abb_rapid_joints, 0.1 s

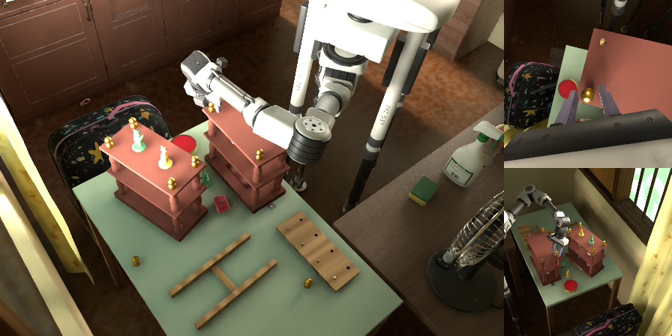R joints -13 103 82 119 -124 -83 -110, 441 -316 275, -35 -3 -94, -8 100 0, 38. Torso joints 665. Base. Camera 1296 242 1276, -56 -26 -79, -49 87 5
MoveAbsJ [-13.2,103.2,82.2,118.6,-124.4,-82.9,-109.7], vmax, fine, tool0;
g_MoveTo 38.2;
Set_torso [665.5];
Set_base [0.0,0.0,0.0];

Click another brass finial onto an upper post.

MoveAbsJ [-13.4,103.9,80.7,117.5,-125.8,-84.5,-109.3], vmax, fine, tool0;
